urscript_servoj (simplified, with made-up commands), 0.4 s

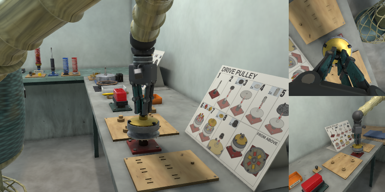R joints 135 52 46 132 -73 -70 -146, 540 -220 943, 0 -1 -100, -53 85 -1, 15. Torso joints 561. Camera 122 -948 1186, 49 84 -23, 87 -50 0
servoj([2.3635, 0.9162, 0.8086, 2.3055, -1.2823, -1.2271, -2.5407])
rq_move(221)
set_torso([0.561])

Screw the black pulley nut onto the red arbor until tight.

servoj([2.4207, 0.8773, 0.7393, 2.3027, -1.2524, -1.1784, -1.8326])
rq_move(239)
